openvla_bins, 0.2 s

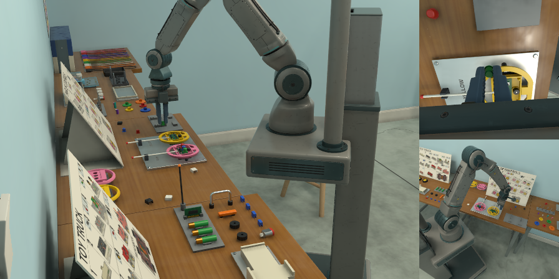R -167 -69 1833, 2 93 37, 96 -12 25, 11. Base. Camera 674, -3 -93 -37

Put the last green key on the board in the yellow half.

149 139 101 128 128 128 17 128 128 128
